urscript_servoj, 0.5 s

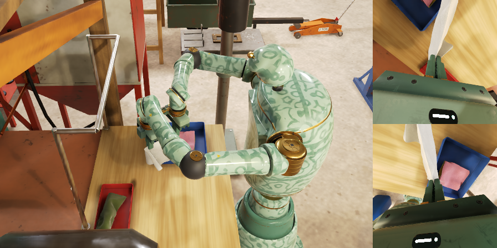R joints 105 16 -87 100 136 -121 92, 438 -30 206, 6 -8 -100, 56 -82 10, 3. L joints 102 16 -85 78 129 -111 -47, 540 41 206, 5 -9 -100, -56 82 -10, 2. Torso joints 331. Base. Camera 403 1072 1235, 0 -75 -66, -100 1 0
servoj([1.8249, 0.2715, -1.5167, 1.7438, 2.3671, -2.1132, 1.5971]) # right
rq_move(248) # right
servoj([1.7749, 0.2768, -1.4832, 1.3634, 2.2497, -1.9432, -0.8197]) # left
rq_move(250) # left
set_torso([0.331])
set_base([0.000, 0.000, 0.0000])

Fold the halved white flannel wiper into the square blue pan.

servoj([1.7630, 0.4409, -1.4554, 1.8973, 2.2717, -2.2294, 1.3542]) # right
rq_move(255) # right
servoj([1.8163, 0.2409, -1.5480, 1.4697, 2.0957, -1.7668, -0.4855]) # left
rq_move(255) # left
set_base([0.000, 0.000, 0.0001])
